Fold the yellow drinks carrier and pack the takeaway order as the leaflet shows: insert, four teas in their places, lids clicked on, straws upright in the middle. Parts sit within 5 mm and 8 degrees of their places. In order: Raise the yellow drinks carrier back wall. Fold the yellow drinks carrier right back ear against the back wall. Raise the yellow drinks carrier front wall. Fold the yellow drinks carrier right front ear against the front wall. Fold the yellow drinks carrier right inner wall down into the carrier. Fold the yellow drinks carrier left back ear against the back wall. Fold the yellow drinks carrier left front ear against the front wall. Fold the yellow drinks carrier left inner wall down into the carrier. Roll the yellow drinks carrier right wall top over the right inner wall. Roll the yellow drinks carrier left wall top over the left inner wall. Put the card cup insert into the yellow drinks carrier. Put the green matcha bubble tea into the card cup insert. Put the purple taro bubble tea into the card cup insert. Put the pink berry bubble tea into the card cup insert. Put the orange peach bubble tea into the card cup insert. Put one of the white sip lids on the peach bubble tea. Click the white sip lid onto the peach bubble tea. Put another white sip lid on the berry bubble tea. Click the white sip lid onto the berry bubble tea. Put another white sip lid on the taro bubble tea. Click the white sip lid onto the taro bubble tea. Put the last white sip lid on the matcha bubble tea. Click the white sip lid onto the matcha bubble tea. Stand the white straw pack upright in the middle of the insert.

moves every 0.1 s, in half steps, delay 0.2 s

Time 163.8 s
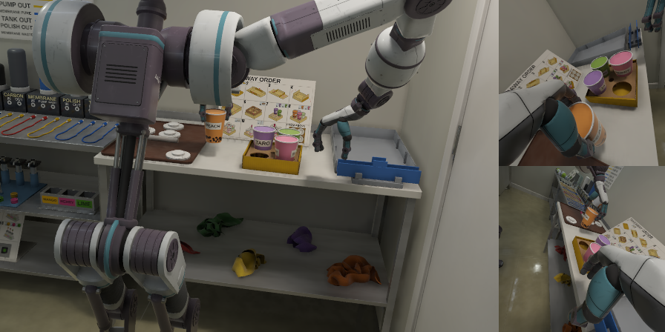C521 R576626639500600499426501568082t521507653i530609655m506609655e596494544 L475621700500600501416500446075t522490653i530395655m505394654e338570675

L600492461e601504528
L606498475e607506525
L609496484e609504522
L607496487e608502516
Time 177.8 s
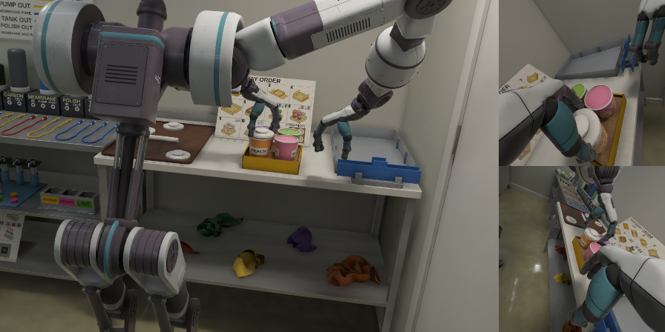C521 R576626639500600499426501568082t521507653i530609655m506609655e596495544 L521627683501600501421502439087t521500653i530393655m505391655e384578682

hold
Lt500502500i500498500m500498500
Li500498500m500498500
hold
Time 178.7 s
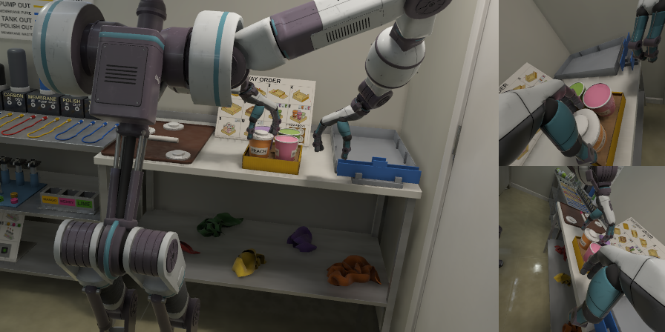C521 R576626639500600499426501568082t521507653i530609655m506609655e596495544 L521629683501600502421502439092t521502653i530391655m505388655e383580682

L455466469488500516500t500499500i500496500e487462509
L444482462483500520500t500498500e483472508
L445484463483500520500t500498500
L464506475489500514500
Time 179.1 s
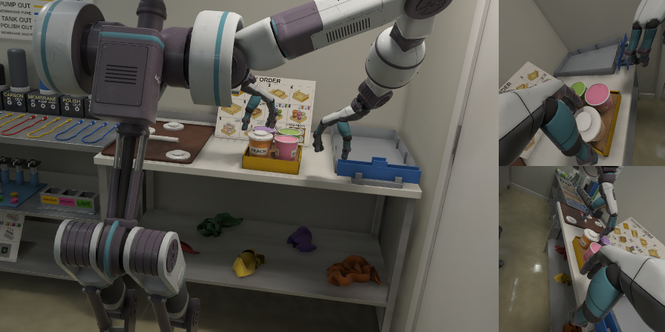C521 R576626638500600499426501568082t521507653i530609655m506609655e596495544 L514620678494600496421493439100t521504653i530383655m505383655e382573684

L484522488
L497534498
L500530500499500502500
L500530500
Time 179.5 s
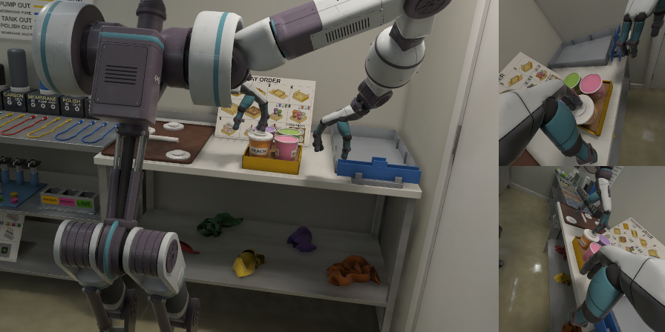C521 R576626638500600499426501568082t521507653i530609655m506609655e596495544 L507622674487599490422483440099t521502653i530382655m505383654e379571684

L497536501
L497536501m501497501
Li500498500
Lm501496501
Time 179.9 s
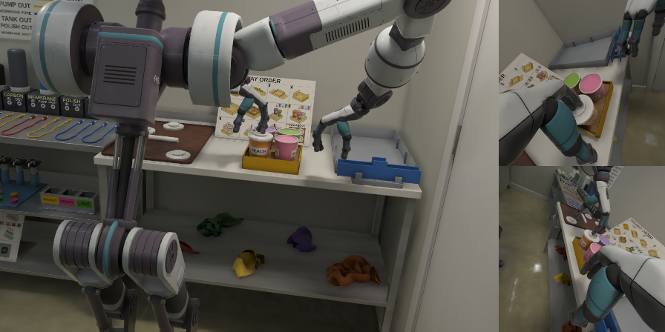C521 R576626638501600500426501568082t521507653i530609655m506609655e596495544 L508623674490599492422487439097t521502653i530384655m505384654e378573684

Li499497499
L499528502m501495501
L499506502
L498482503t500501500i499496500m501494502e515472507
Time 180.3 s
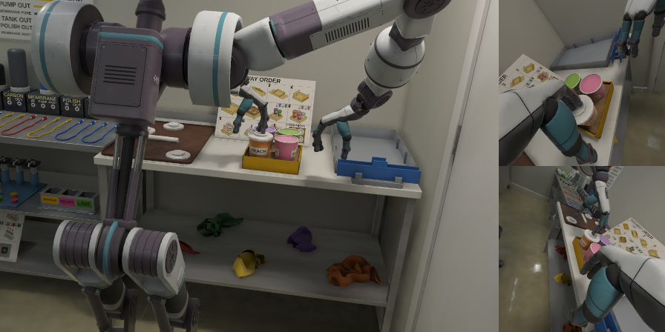C521 R576626638501600500426501568082t521507653i530609655m506609655e596495544 L508623674491599493421489439097t521502653i530384655m505384654e377574684

L483466508i500497500m501494502
L461462513498500503500i500500501m500497501
L429476519501498498500m500502499
L407494524502498497500m499503499
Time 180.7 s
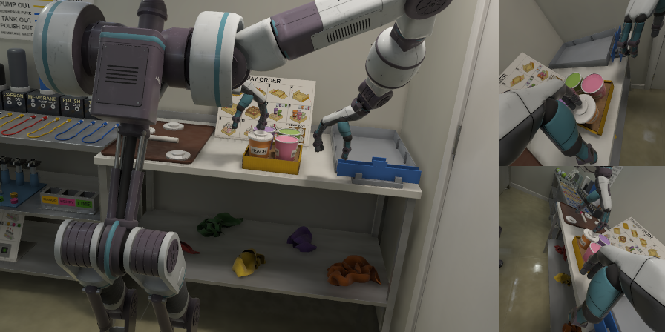C521 R577627639500600499426501568082t521507653i530609655m506609655e596495544 L505619675487599490422484439104t521503653i529379654m507378656e378571684

L399512529502496497500e387504481
L401526530503496495500e389508473
L407538527503496495500e391516467
L410548523505498496500e397524461
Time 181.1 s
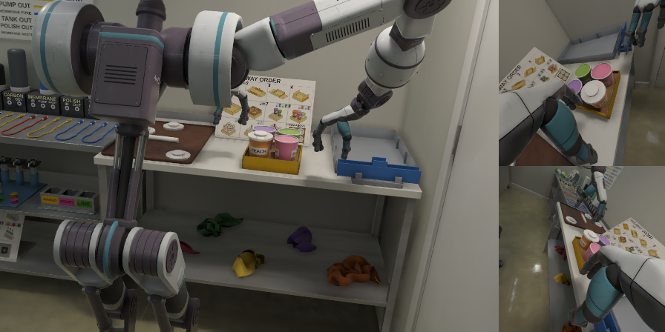C521 R576626639500600500426501568082t521507653i530609655m506609655e596495544 L487618680491599492423488438102t521503653i529381655m506380655e359570682

L411552524505498496500e400524456
L411554524503496495500e403524451
L411556524503496495500e405520447
L411556524505496496500
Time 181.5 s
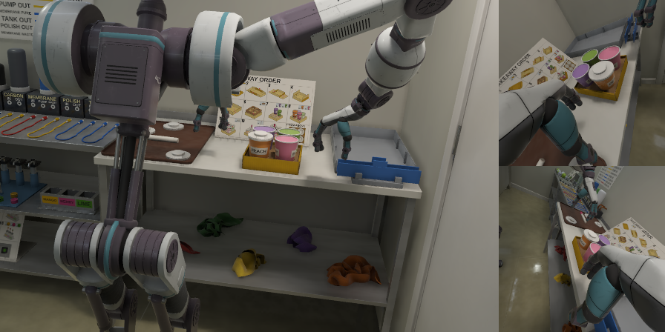C521 R577626638500600500426500568082t521507653i530609655m506609655e596495544 L469628686495600496424493436102t521503653i529381655m506380655e338574674

L413554525505496496500
L416552525503498495500
L425546521504498493500
L439538518506496494500e444502453
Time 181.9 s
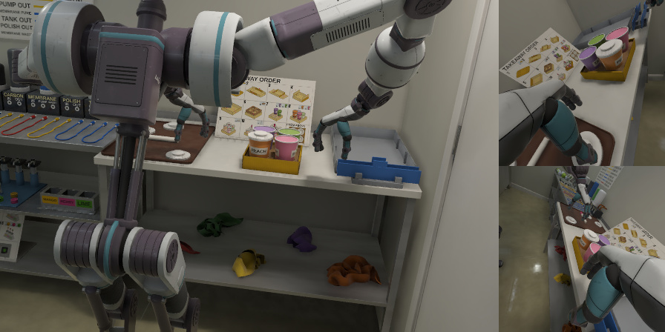C521 R576626639500600500426500568082t521507653i530609655m506609655e596495544 L453637690498600498425497434102t521503653i529381655m506380655e319578663

L464524508e469498474
hold
hold
hold
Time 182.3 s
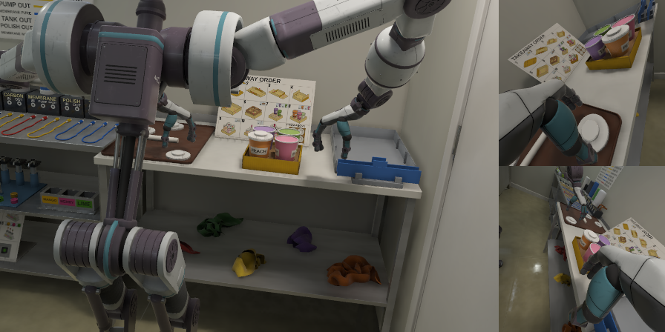C521 R576626639500600500426501568082t521507653i530609655m506609655e596495544 L440645694502600501427502432102t521503653i529381655m506380655e307579653

L499528497
L499558494
L499568494
L500554500
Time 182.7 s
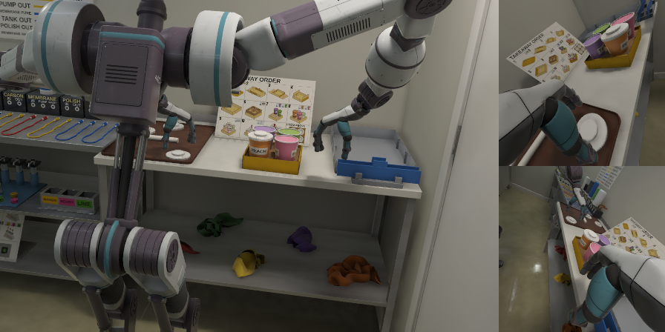C521 R577626639500600499426501568082t521507653i530609655m506609655e596495544 L441647694501600501427502432102t521503653i529381655m506380655e307580653

L500530500
L500512500
L498506499500500500500t501499500m500502500
Lt501495500i500503500m500505500
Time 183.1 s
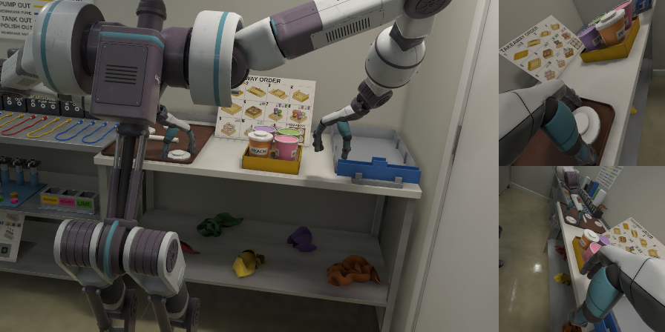C521 R576626639500600499426501568082t521507653i530609655m506609655e596494544 L441657693501600501426501432102t521503653i529381655m506380655e308586652

hold
Li501503500
Lt501493500i501503499m500505500
hold
Lt501492501i500504500m500505500
Lt501492501i500506500m501505500
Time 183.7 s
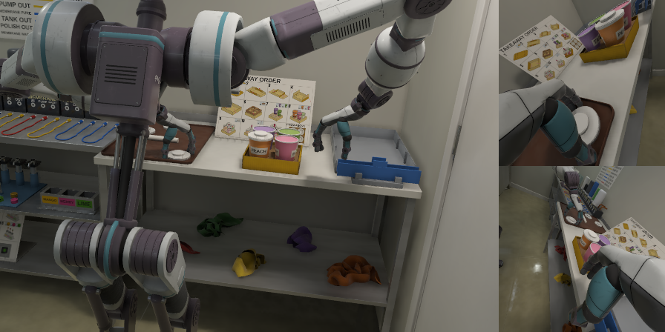C521 R576626638500600499426501568082t521507653i530609655m506609655e596495544 L441657693501600501426501433098t520502653i530385655m505382654e308586652

Lt501492501i500506500m501505500
Li500505500m500505500
Lt501497500i500501500m500505500
Lm500505500
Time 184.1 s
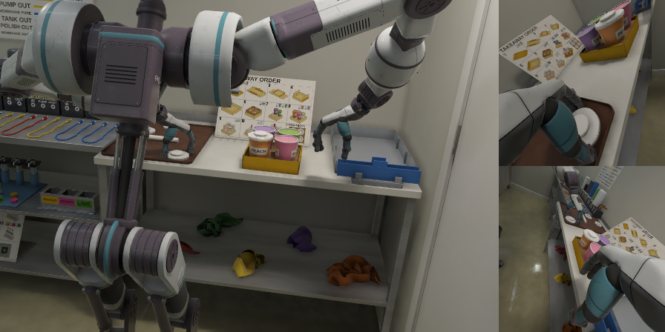C521 R576626638500600499426501568082t521507653i530609655m506609655e596495544 L441657693501600501426501432092t520500653i530391654m506385654e308586652

Lm500505500
Lt501497501m500505501
Lm500505501
Lm500505500
Li500501500m500501500
Lt501493501i500504500
Lt501489501i500506500m500502500
hold
L499506502t501490501
Lm500503500
hold
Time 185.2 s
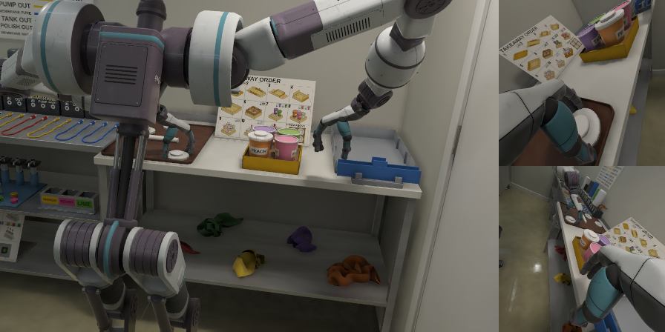C521 R576626638500600499426501568082t521507653i530609655m506609655e596495544 L441657693501600501426501432088t520500653i530393654m506390654e308586652

hold
L499502502
L501494503
L513474501e507486511
L531450500500502500500
L559434497500504500500
L579432495500506500500t500494500i500504500m500503500
L590432496500506500500t500495500i500504500m500503500e571486559
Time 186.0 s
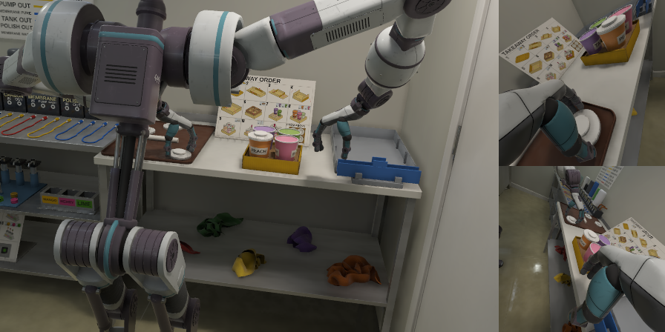C521 R576626639500600499426501568082t521507653i530609655m506609655e596494544 L443652693501600501426502433079t521494654i530396654m506392654e310584654

L573446497t500501499e562484548
L539472498500502500500t500500499i500505500m500505500
Lt500497499i500505500m500505500
L496500500t500495500i500505500m500505500
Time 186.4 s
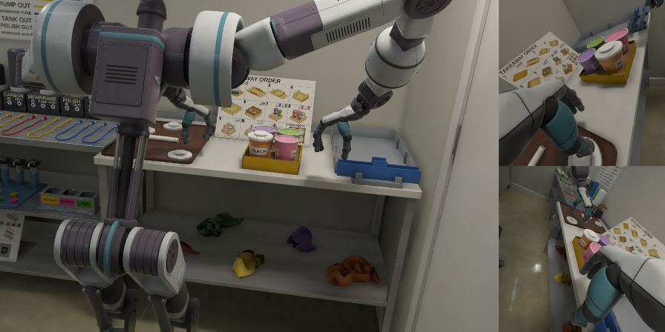C521 R577627639500600499426501568082t521507653i530609655m506609655e596494544 L460639692501600501424501435070t522488654i530401654m506395654e323581664

Lt500494500i500505500m500505500
L500500500t500495500i500504500m500505500
Lt500495500i500504500m500505500
Lt500496500i500504500m500505500
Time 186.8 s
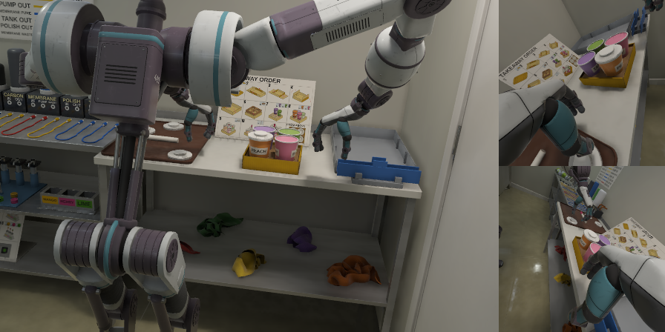C521 R576626639500600499426501568082t521507653i530609655m506609655e596495544 L460638692501600501424501436060t522485653i530406654m506401654e324581665

Lt500496500i500504500m500505500
Lt500496500i500504500m500505500
Lt500496500i500504500m500505500
Lt500496500i500504500m500505500
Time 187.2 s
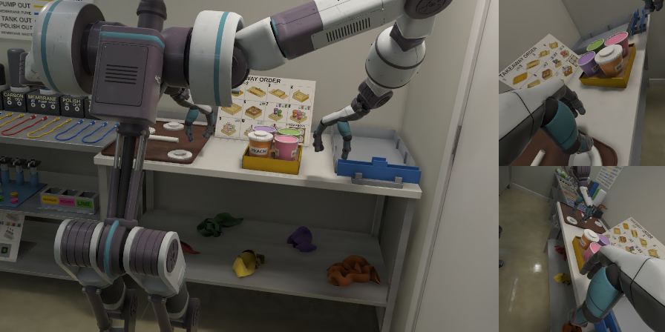C521 R577626639500600499426501568082t521507653i530609655m506609655e596495544 L461638692501600501423501436049t522480653i530412654m506407654e324581665

L500500500t500496500i500504500m500505500
Lt500496500i500504500m500505500
Lt500496500i500504500m500505500
Lt500496500i500504500m500505500
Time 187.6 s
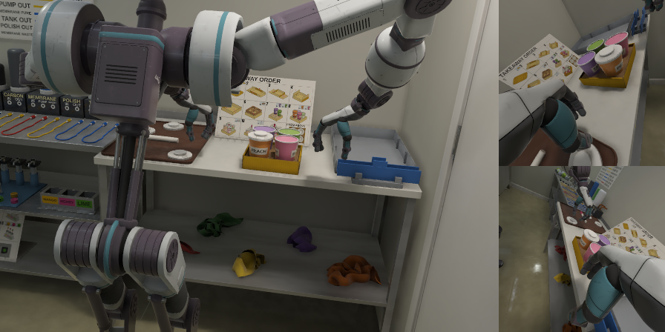C521 R576626639500600499426501568082t521507653i530609655m506609655e596495544 L461638692501600501424501436039t522475653i530417654m506414654e324581665

Lt499496500i500504500m500505500
Lt499496500i500504500m500505500
Lt500495500i500504500m500505500
Lt500495500i500504500m500505500
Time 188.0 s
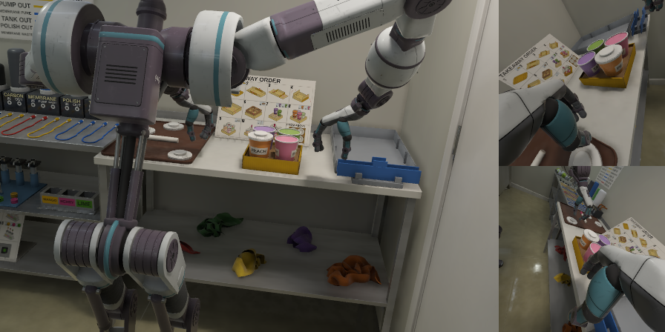C521 R576626639500600499426501568082t521507653i530609655m506609655e596495544 L461638692501600501424502436029t522471653i530421654m506420654e324581665

Lt500495500i500504500m500505500
Lt500495500i500505500m500505500
Lt500495500i500505500m500505500
Lt500495500i500505500m500505500
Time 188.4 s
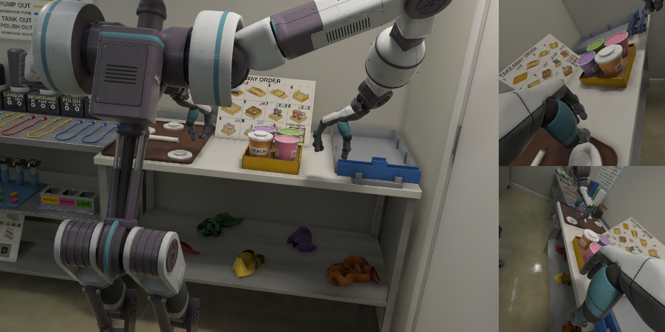C521 R576626639500600499426501568082t521507653i530609655m506609655e596495544 L461638692501600501424501436018t521465653i530426655m506426655e324581665

Lt500495500i500505500m500505500
Lt500495500i500505500m500505500
Lt500495500
L500498500t500501500i500492500m500492500
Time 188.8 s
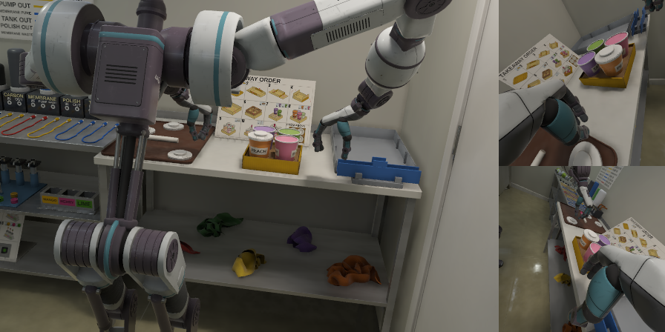C521 R576626639500600499426501568082t521507653i530609655m506609655e596495544 L461638692501600501424501436006t522459653i530432655m506432655e324581665

L497492501t500506500i500487500m500487500
L492490502t499500500i500494500m500495500
L485494502t500502500i500496500m500497500
L480502502t500503500i500496500m500496500
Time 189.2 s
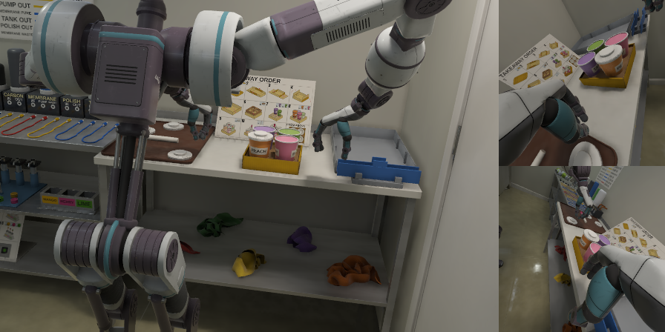C521 R576626639500600499426501568082t521507653i530609655m506609655e596495544 L460638692501600501423502436009t522458653i530428655m506428655e323580665

L478506501500498500500t500508500i500492500m500491500
L477508502500496500500t500511500i500490500m500489500
L479510503500494500500t500512500i500489500m500489500
L480512502500494500500t500512500i500489500m500489500
